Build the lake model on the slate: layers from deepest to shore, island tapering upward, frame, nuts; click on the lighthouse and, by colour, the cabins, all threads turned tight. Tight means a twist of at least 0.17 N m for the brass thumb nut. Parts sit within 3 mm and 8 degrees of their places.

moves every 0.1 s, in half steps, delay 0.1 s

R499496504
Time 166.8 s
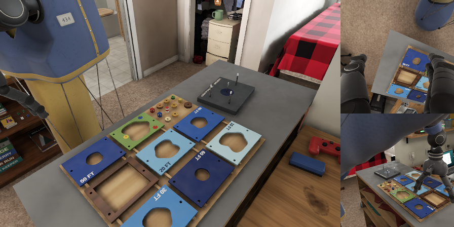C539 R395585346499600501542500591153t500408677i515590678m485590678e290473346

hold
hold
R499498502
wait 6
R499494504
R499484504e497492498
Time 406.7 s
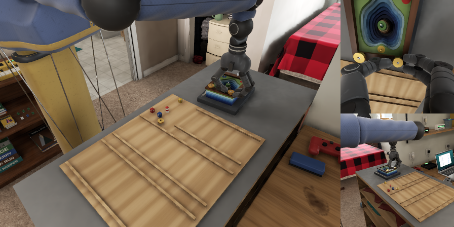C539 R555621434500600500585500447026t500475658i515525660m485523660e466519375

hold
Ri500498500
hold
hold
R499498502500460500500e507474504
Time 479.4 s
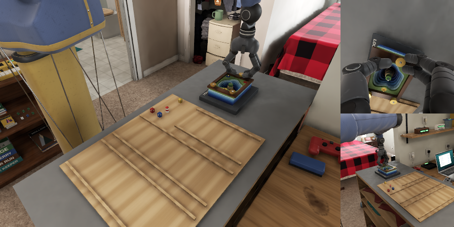C539 R572620469500600501592500461025t500476658i515524660m485522660e485501412

hold
R498498503i500499500
hold
Rm500499499
hold
R503500502
R509504501500498500500
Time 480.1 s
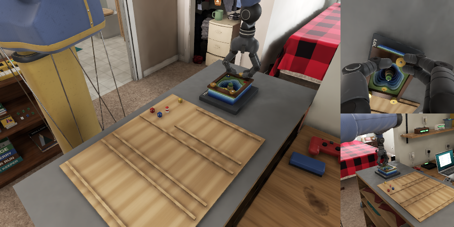C539 R573620469500600501592500461024t500476658i515523660m485522660e485501412

R507504500498466499500
R500500500498426499500
R498496499498404499500e505464522
R498496499500398500500
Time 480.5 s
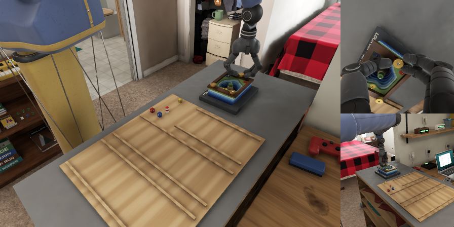C539 R574621469500600500600500506024t500476658i515523660m485522660e486497415

R500494500500394500500
R499498502498394499500e504464527
R502498501498394499500
R502496501500392500500
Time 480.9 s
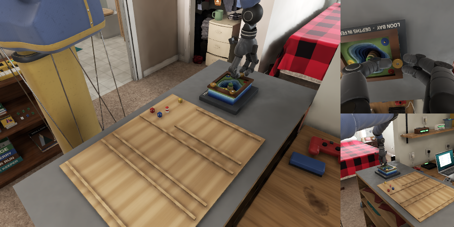C539 R574621468500600500564500577024t500476658i515523660m485522660e486488420

R501496503500390500500e503460535
R499496502498390499500
R501496503499392497500
R501498503500390500500e501466542
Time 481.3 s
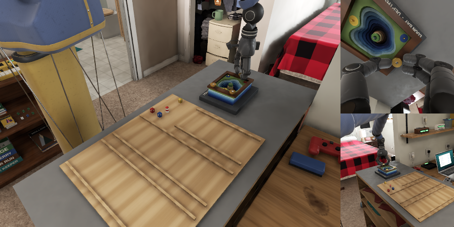C539 R574621468500600500496500600024t500476658i515523660m485522660e487480425

R501496503500388500500
R501496506498388499500
R499498504498394499500e500474548
R498496503500402500500
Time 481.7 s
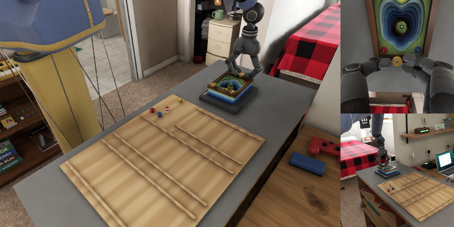C539 R575621469500600500422500563024t500476658i515523660m485522660e487471434

R501494503501408498500e502498516
R499498502501408498500e503510499
R497500501500408500500t500501500i500498500m500499500e503512499
R498498503500434500500t500505500i500495500m500495500
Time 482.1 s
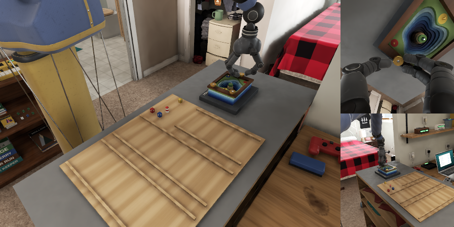C539 R575621469500600500401500487024t500476658i515522660m485522660e486467439

R498496503500474500500i500495500e502510501
Rt500504500i500500499m500495500
Rt500503500i500501499m500495500
R501498503498500499500t500503500m500495500
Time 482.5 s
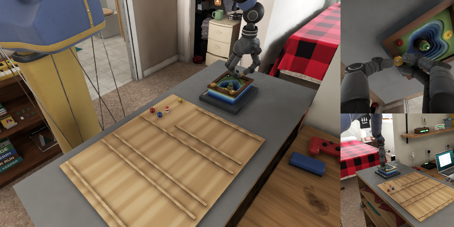C539 R575621469500600500403500475016t500481658i515521661m485517660e486467439

Rt500499500m500495500
Rm500495500
Rm500495500
Rt500499500m500495500
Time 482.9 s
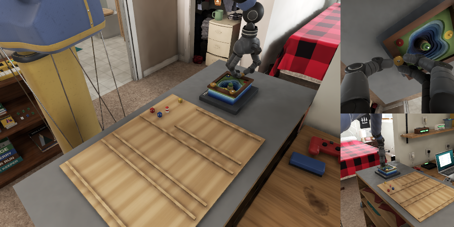C539 R575621469500600500403500475014t500481659i515522660m485512660e486467439

Rt500502499i500498499m500499499
Rt500505497i500496498m500497497
Rt500508496i500493497m500495496
Rt500507497
Rt500505498i500494498m500497499
